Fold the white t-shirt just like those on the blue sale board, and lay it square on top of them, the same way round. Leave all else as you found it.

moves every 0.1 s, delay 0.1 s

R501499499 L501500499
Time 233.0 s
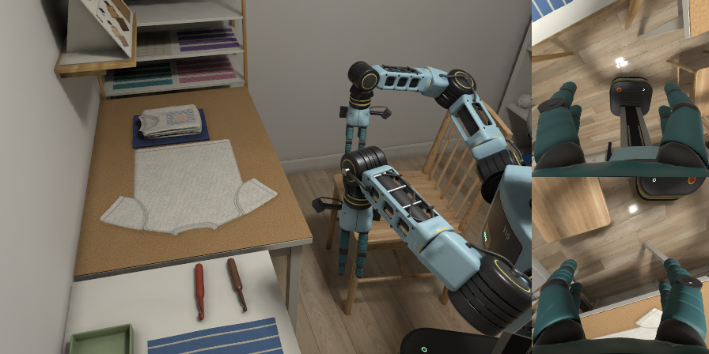C537 R564683534500600500485500401112t519434631i519566631m481566631r481434631e636646551 L545678422500600500515500599112t519566631i519434631m481434631r481566631e584636357

R501501499
R501504499501500500500
R501508499502500500500
R501511498
R501515498503500500500
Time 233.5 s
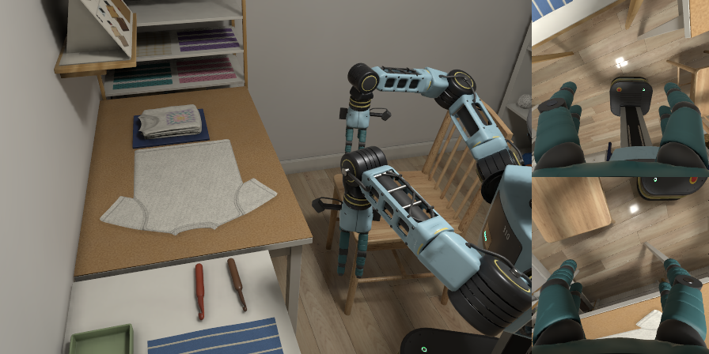C537 R564684534500600501485501401112t519434631i519566631m481566631r481434631e636646551 L545678422500600500515500599112t519566631i519434631m481434631r481566631e584636357

R501520498504499500500
R501525498505499500500
R502530497506499500500
R502535497507499500500
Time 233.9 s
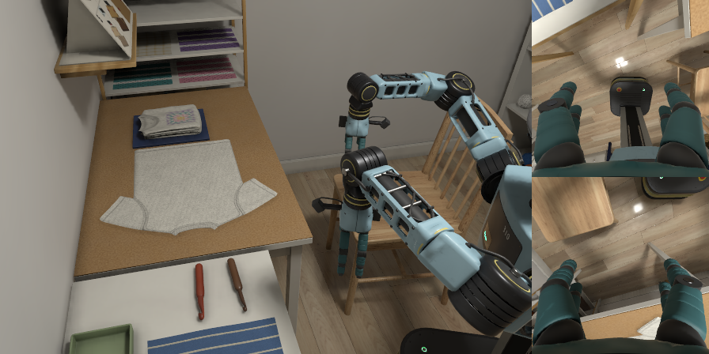C537 R564691534500600505485505401112t519434631i519566631m481566631r481434631e636648552 L545678422500600500515500599112t519566631i519434631m481434631r481566631e584636357

R503539497508499500500
R504544496508499500500e496518506
R505548496509499500500e494521506
R507552496510498500500e493524506
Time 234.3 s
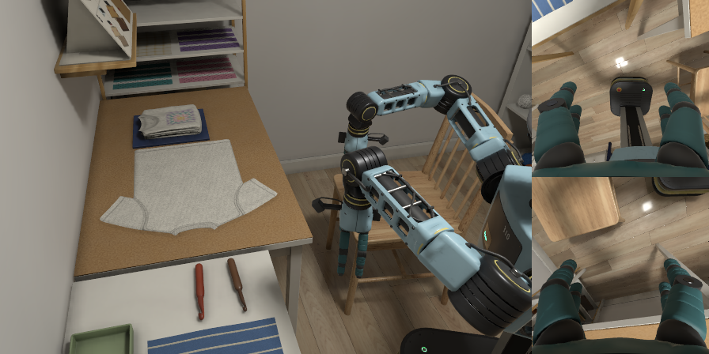C537 R564704533501599514486514402112t519434631i519566631m481566631r481434631e635651553 L545678422500600500515500599112t519566631i519434631m481434631r481566631e584636357

R508555496511498500500e492523505
R509556496511498500500
R510556496511499500500e489521502
R510555496511499500500e487519500
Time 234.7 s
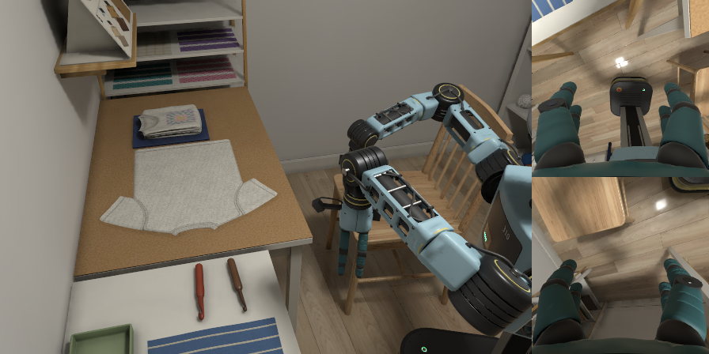C537 R566721532501597525488525404112t519434631i519566631m481566631r481434631e633658555 L545678422500600500515500599112t519566631i519434631m481434631r481566631e584636357

R511554496512498500500e485521499
R512553496512498500500e483521497
R513552496512498500500e482522496
R514552496512498500500e480523494
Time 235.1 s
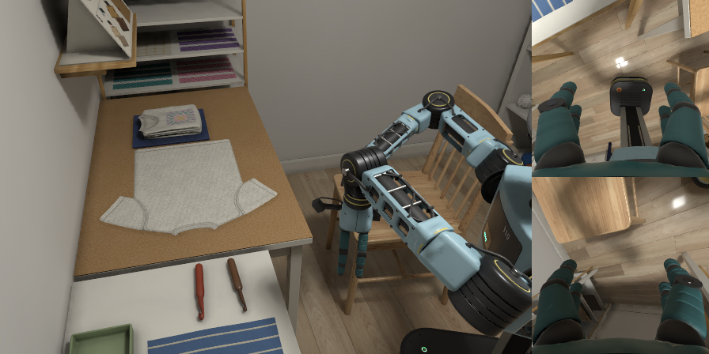C537 R570738532501593538490538408112t519434631i519566631m481566631r481434631e629664555 L545678422500600500515500599112t519566631i519434631m481434631r481566631e584636357

R515551496514498500500e479526493
R517551495515497500500e476525490
R521551495517497500500e473527487
R526551495518497500500e474533484
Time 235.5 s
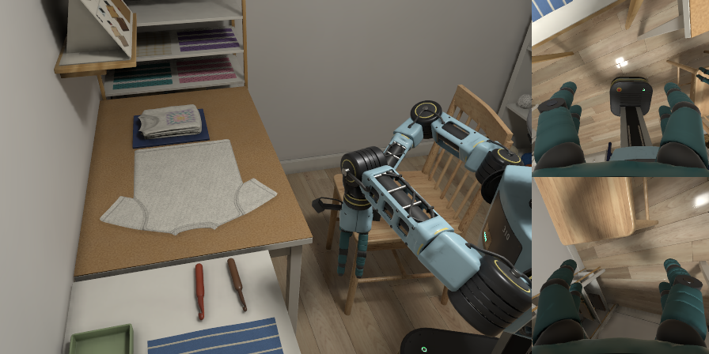C537 R575756531500584554492554416112t519434631i519566631m481566631r481434631e620674552 L545678422500600500515500599112t519566631i519434631m481434631r481566631e584636357

R530551494518497500500e475538482
R534550494519497500500e475539479
R538549493519497500500
R541548494519497500500
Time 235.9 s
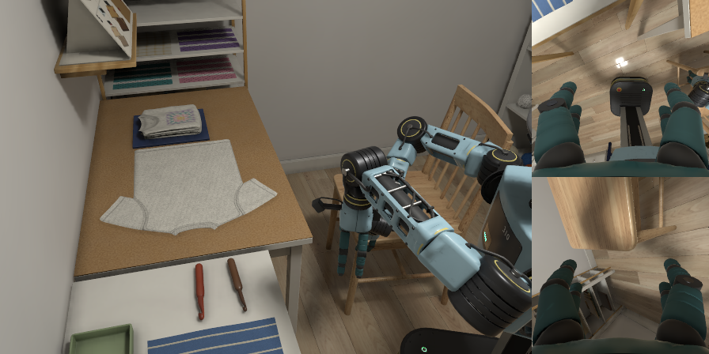C537 R583770530499573568494568427112t519434631i519566631m481566631r481434631e614682547 L545678422500600500515500599112t519566631i519434631m481434631r481566631e584636357

R543547494518497500500
R545545494518497500500
R546542494518497500500
R546539495518497500500
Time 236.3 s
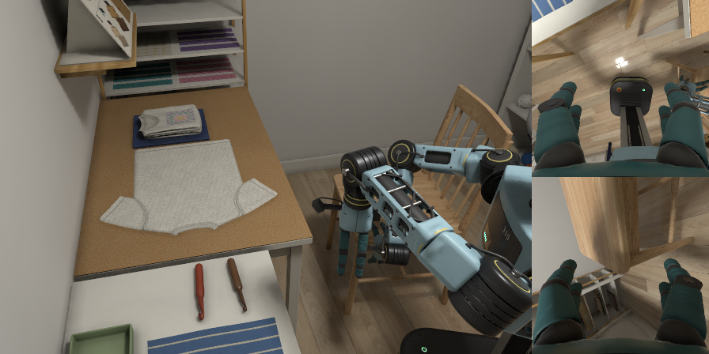C537 R596785529497558582496582442112t519434631i519566631m481566631r481434631e608697538 L545678422500600500515500599112t519566631i519434631m481434631r481566631e584636357

R547536495518497500500
R547533496519497499500
R547531497518497499500e514548463
R547528500518498499500
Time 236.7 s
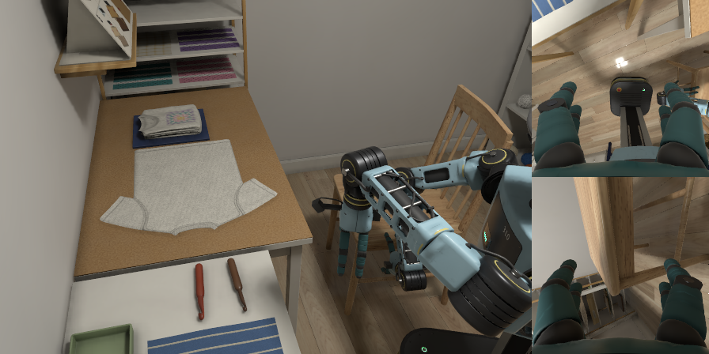C537 R611796528494540592498592460112t519434631i519566631m481566631r481434631e609713527 L545678422500600500515500599112t519566631i519434631m481434631r481566631e584636357

R548525503517498500500
R547522505516498500500
R545519507515498500500 L501499500
R542516508513498499500
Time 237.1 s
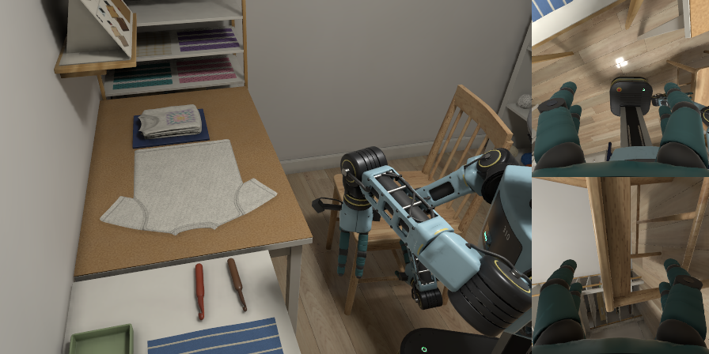C537 R625804530492521597499598479112t519434631i519566631m481566631r481434631e616727517 L545678422500600500515500599112t519566631i519434631m481434631r481566631e584636357

R539513508512498499500e527523479
R535511507510498499500e525519481
R530509506508499500500e523516483
R526507506507499500500e521513487
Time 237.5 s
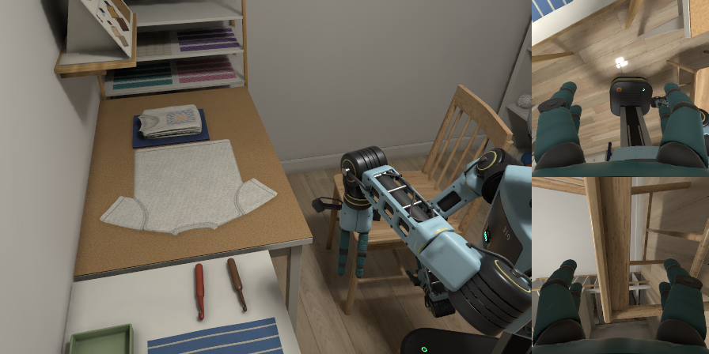C537 R637808532490508599500600492112t519434631i519566631m481566631r481434631e625735510 L545678422500600500515500599112t519566631i519434631m481434631r481566631e584636357

R521505505506499500500
R517504504
R513503503503500500500
R509502502502500500500
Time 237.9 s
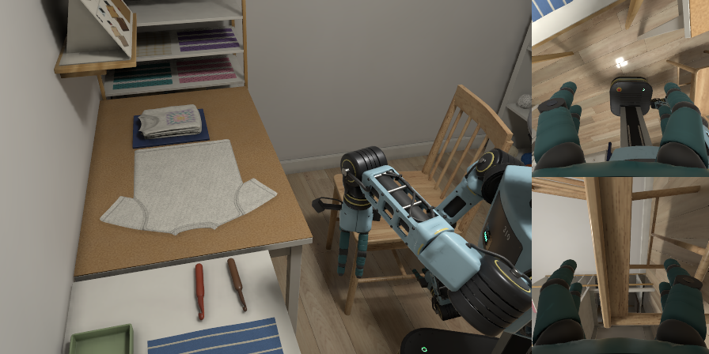C537 R643809534489502599500600498112t519434631i519566631m481566631r481434631e631739507 L545678422500600500515500599112t519566631i519434631m481434631r481566631e584636357

hold
hold
hold
R501500500
hold
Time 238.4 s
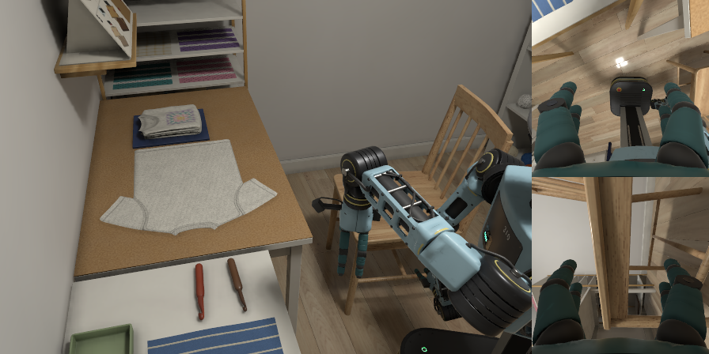C537 R645810535489500599500600500112t519434631i519566631m481566631r481434631e634740506 L545678422500600500515500599112t519566631i519434631m481434631r481566631e584636357

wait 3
R500499502
R500497504
R500496506
R500496506
R500496507
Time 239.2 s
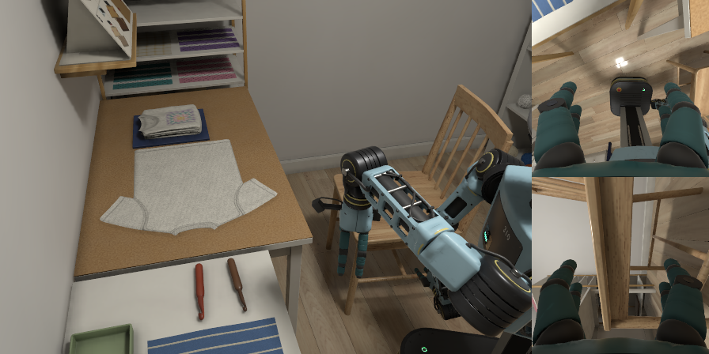C537 R645809536489500599500600500112t519434631i519566631m481566631r481434631e633740507 L545678422500600500515500599112t519566631i519434631m481434631r481566631e584636357

R500496507
R499496507
R499496507
R499497507
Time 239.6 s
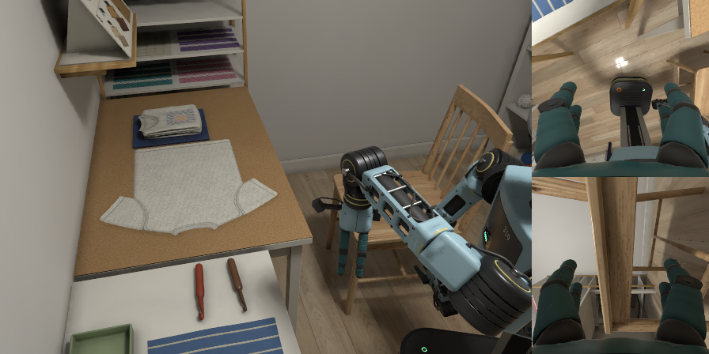C537 R645808538489500599500600500112t519434631i519566631m481566631r481434631e632739509 L545678422500600500515500599112t519566631i519434631m481434631r481566631e584636357

R500497507
R500497507
R500496507
R500496507
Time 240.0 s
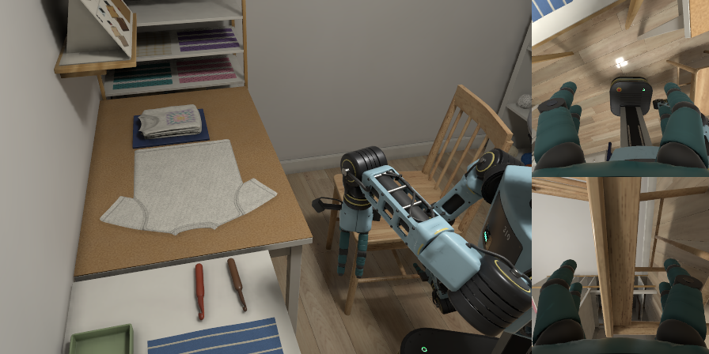C537 R645807540489500599500600500112t519434631i519566631m481566631r481434631e631738511 L545678422500600500515500599112t519566631i519434631m481434631r481566631e584636357

R500496507
R500497507
R500498508
R499498508
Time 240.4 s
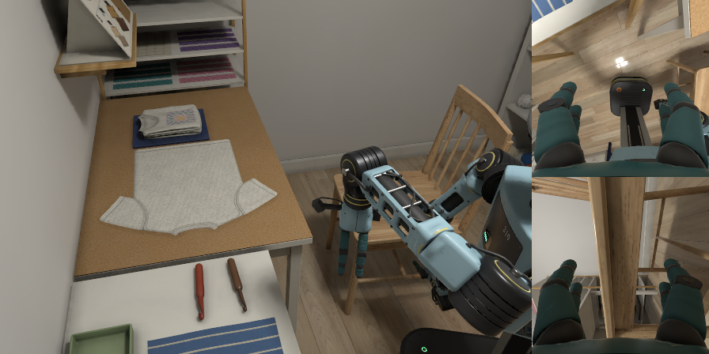C537 R644806542489500599500600500112t519434631i519566631m481566631r481434631e631737513 L545678422500600500515500599112t519566631i519434631m481434631r481566631e584636357

R499498508501500500500
R499498508
R500499508
R500499508e503498507
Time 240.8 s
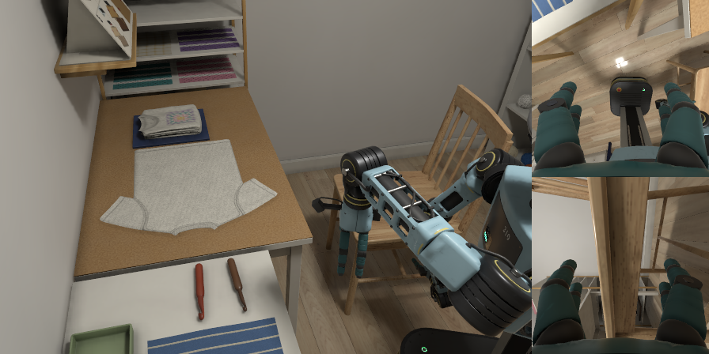C537 R644805545489500599500600500112t519434631i519566631m481566631r481434631e630736515 L545678422500600500515500599112t519566631i519434631m481434631r481566631e584636357

R500499507e504498508
R500499507
R499499507
R499500508
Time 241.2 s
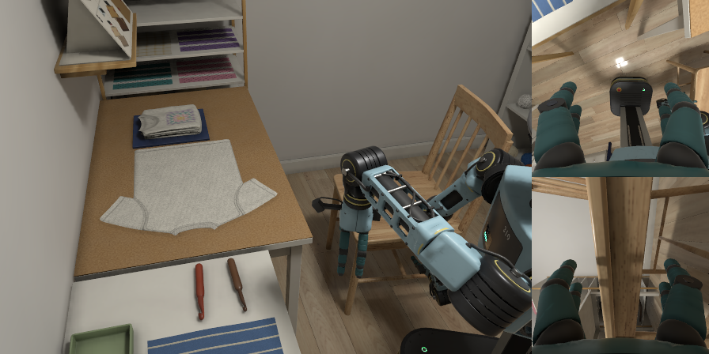C537 R644805547489499599500600501112t519434631i519566631m481566631r481434631e631736517 L545678422500600500515500599112t519566631i519434631m481434631r481566631e584636357

R499500508
R500500508e504498507
R500499508e505498508
R500499508e505498508
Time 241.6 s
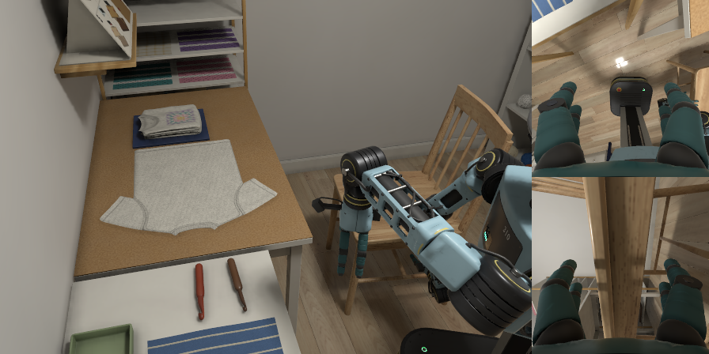C537 R643805550489499599500600501112t519434631i519566631m481566631r481434631e632735518 L545678422500600500515500599112t519566631i519434631m481434631r481566631e584636357

R500499508e504498507
R500500507e503498506
R500500508e503498506
R499500508e503498506
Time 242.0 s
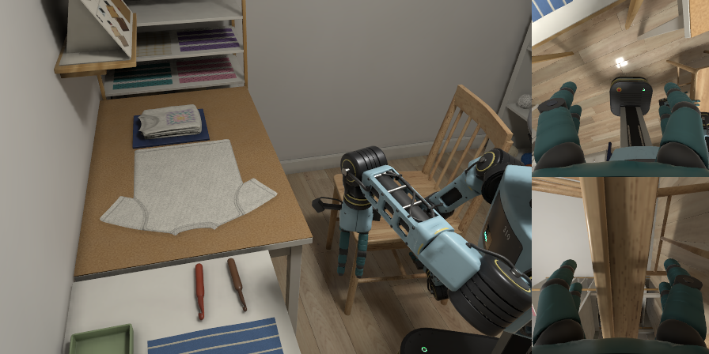C537 R643805552489499599500600501112t519434631i519566631m481566631r481434631e633735521 L545678422500600500515500599112t519566631i519434631m481434631r481566631e584636357

R499500508
R500499508
R500499508
R499499508e504498506
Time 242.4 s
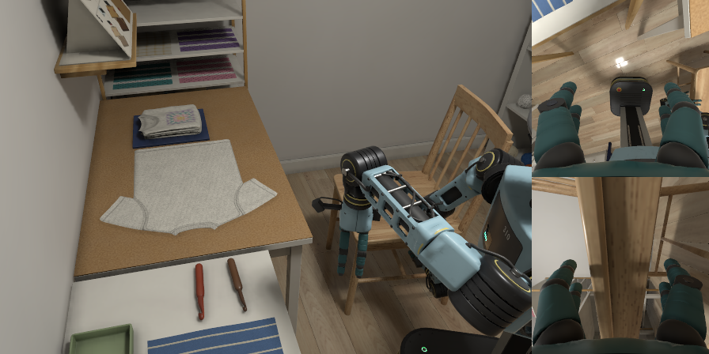C537 R643805555489499599500600501112t519434631i519566631m481566631r481434631e634734522 L545678422500600500515500599112t519566631i519434631m481434631r481566631e584636357

R499500507e505498506
R500500507e506498507
R500499507e505498506
R500499507e505498506
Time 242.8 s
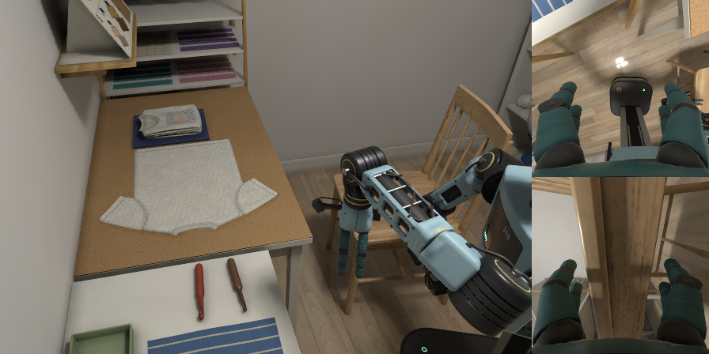C537 R643805557489499599500600501112t519434631i519566631m481566631r481434631e635734524 L545678422500600500515500599112t519566631i519434631m481434631r481566631e584636357

hold
hold
hold
hold
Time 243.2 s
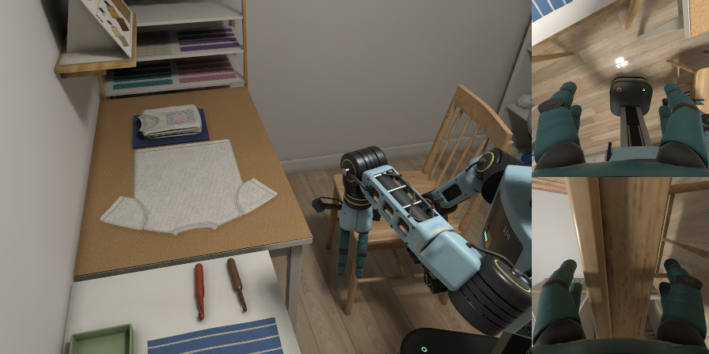C537 R642805559489499599500600501112t519434631i519566631m481566631r481434631e636733525 L545678422500600500515500599112t519566631i519434631m481434631r481566631e584636357

Rt500502500i500498500m500498500r500502500
Rt500512500i500488500m500488500r500512500
hold
Rt500511500i500489500m500489500r500511500
Rt500511499i500490499m500490499r500510499
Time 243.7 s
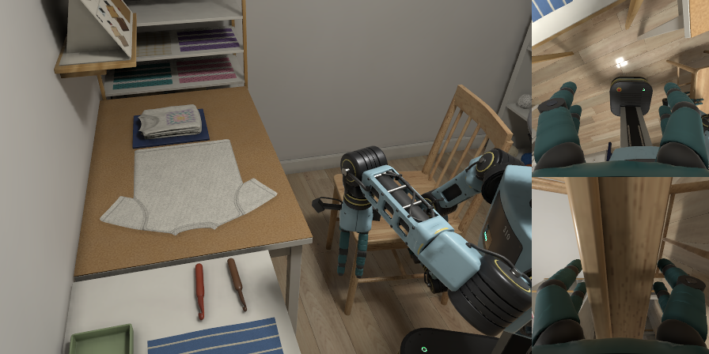C537 R643805559489499599500600501094t519445631i519556632m481556632r481444632e636733525 L545678422500600500515500599112t519566631i519434631m481434631r481566631e584636357

Rt500511500i500489500m500489500r500511500
Rt500511500i500489500m500489500r500511500
Rt500512500i500488500m500488500r500512500
Rt500499500i500489500m500489500r500511500
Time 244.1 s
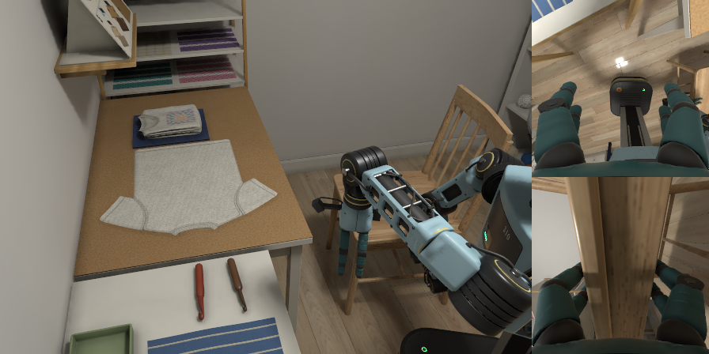C537 R642805559489499599500600501071t519457631i519544631m481544631r481456631e636733525 L545678422500600500515500599112t519566631i519434631m481434631r481566631e584636357

Rt500506500
Rt500518498i500474497m500474497r500525497
Rt500529494i500460490m500460490r500541490
Rt500530494i500457488m500457488r500543488
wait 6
R500500502
R500500504
R500500506e504497507
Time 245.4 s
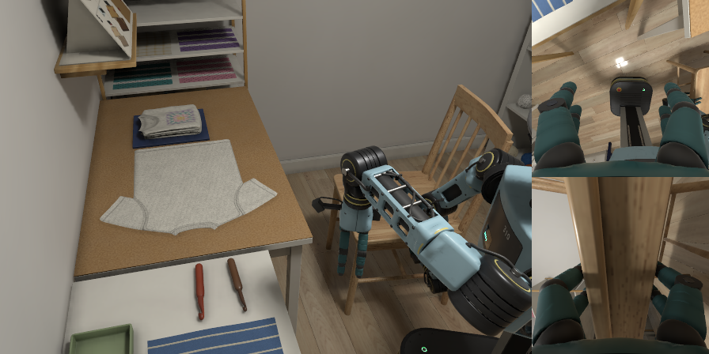C537 R642805559489499599500600501067t519459631i519541631m481541631r481459631e637734525 L545678422500600500515500599112t519566631i519434631m481434631r481566631e584636357

R499500509e506497508
R499500511e507496509
R499499513e506496509
R499499515e505495510
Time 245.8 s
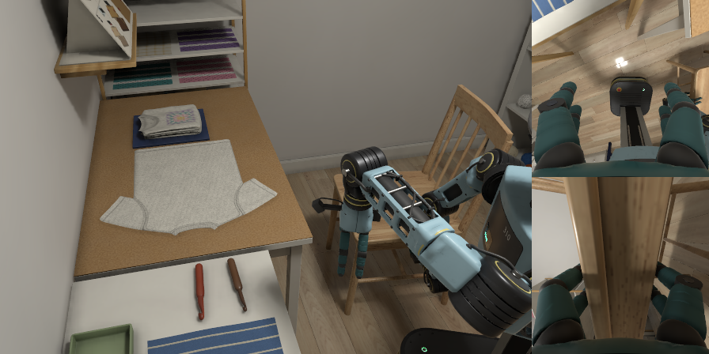C537 R642805559489499599500600501066t519459631i519541631m481541631r481458631e638734526 L545678421500600500515500599112t519566631i519434631m481434631r481566631e584636357

R499500517e504494511
R499501518e503494510
R498501518
R498502518
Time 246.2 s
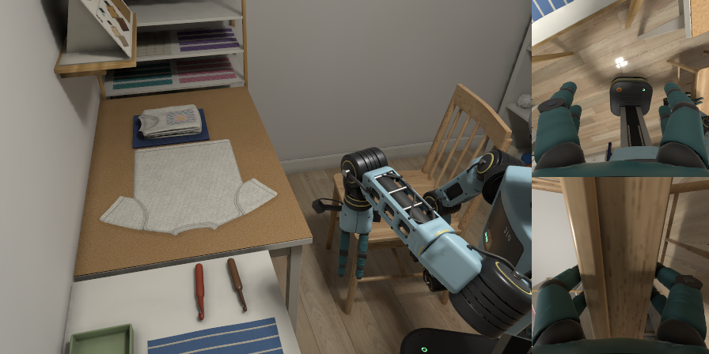C537 R642804561489497599500600503065t519458630i519539631m481539631r481457631e640733527 L545678421500600500515500599112t519566631i519434631m481434631r481566631e584636357

R499501517
R499501518
R498502518t500530495i500466491m500466491
R498503519
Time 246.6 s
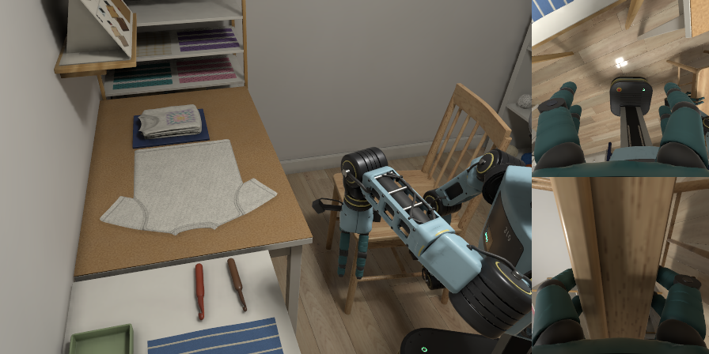C537 R642804563489496599500600504061t519457630i519534629m481534629r481456631e640733528 L545678421500600500515500599112t519566631i519434631m481434631r481566631e584636357

R498504520
R500502500499500500500
R500503499498500500500
hold
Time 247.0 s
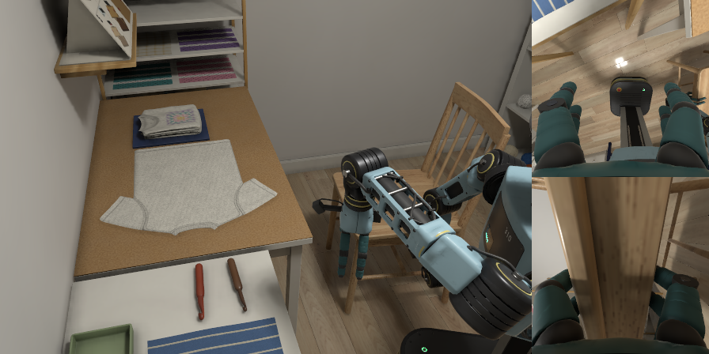C537 R642804565489496599500600504060t519454630i519530629m481530629r481454630e640733528 L545678421500600500515500599112t519566631i519434631m481434631r481566631e584636357

R500500503
hold
hold
R500501504495500500500
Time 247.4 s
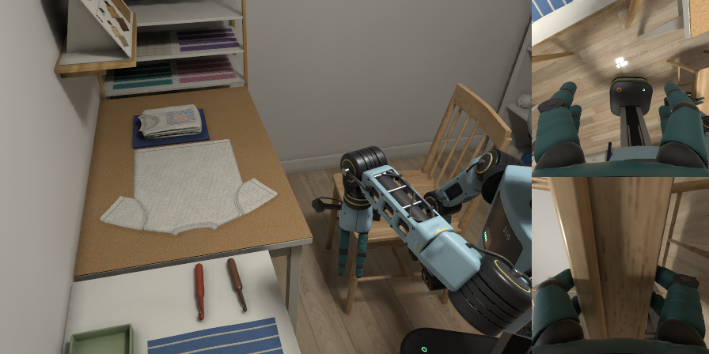C537 R642805563489495599500600505061t519456630i519532630m481532630r481455630e640734527 L545678422500600500515500599112t519566631i519434631m481434631r481566631e584636357

R500501502
R500500501
R500500500
R500499500
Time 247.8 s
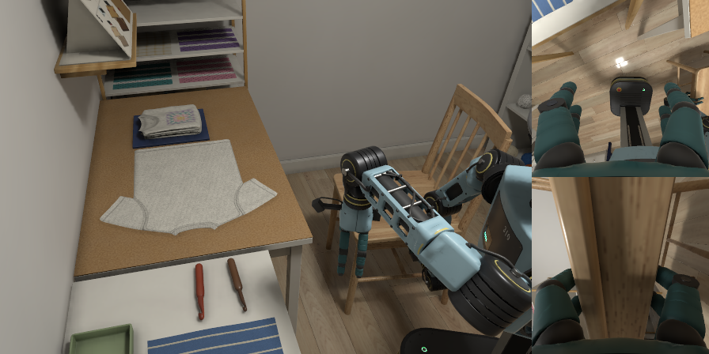C537 R642805562489496599500600504061t519456630i519534630m481534630r481456631e640734527 L545678422500600500515500599112t519566631i519434631m481434631r481566631e584636357

R500499500t500523498i500474494m500474494r500534495
R500499500t500507500i500490499m500490499r500511500
Rt500498500i500499500m500499500r500498500
Rt500496500i500501500m500501500r500495500
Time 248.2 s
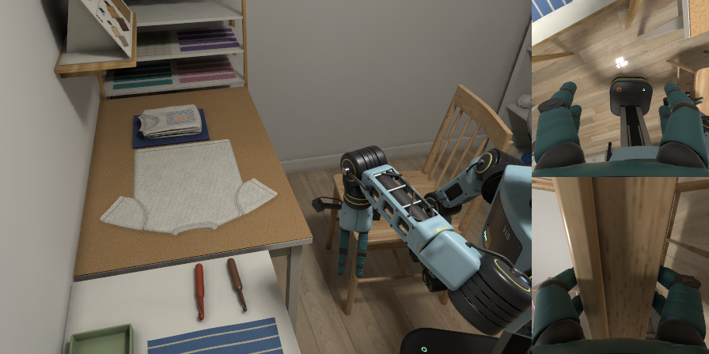C537 R642805562489496599500600504064t519457630i519537631m481537631r481457631e640734526 L545678422500600500515500599112t519566631i519434631m481434631r481566631e584636357

Rt500494500i500502500m500502500r500494500
Rt500484500i500520500m500520500r500483500
Rt500481501i500532498m500532498r500480500
Rt500486501i500529498m500529498r500484500
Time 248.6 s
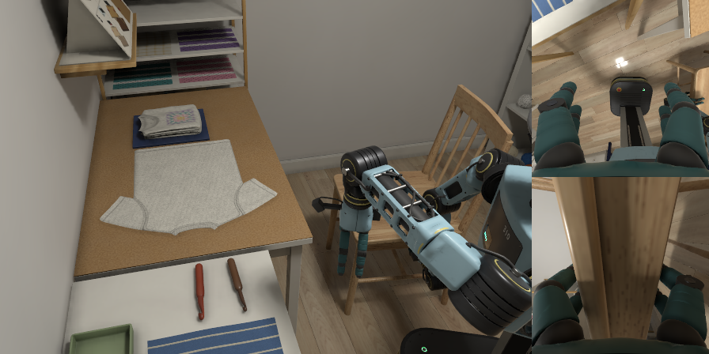C537 R642805562489499599500600501087t519445630i519548631m481548631r481446631e640733528 L545678422500600500515500599112t519566631i519434631m481434631r481566631e584636357

Rt500493500i500514499m500514499
Ri500501500m500501500
Rt500499500i500497501m500497501
hold
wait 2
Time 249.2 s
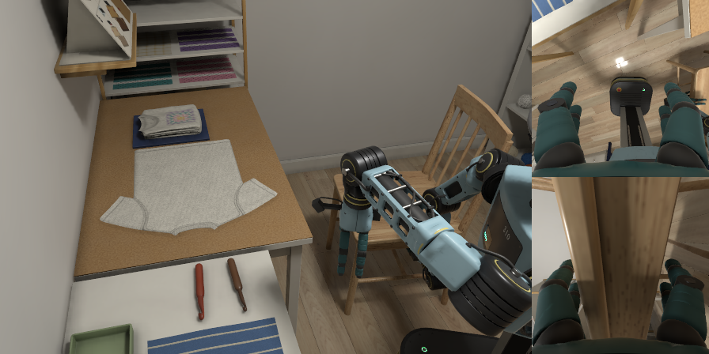C537 R642805562489500599500600500112t519434631i519567631m481567631r481433631e640733528 L545678422500600500515500599112t519566631i519434631m481434631r481566631e584636357

hold
R501499499
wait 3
R501499497
R501499493
R501499486
R501500478e495505489
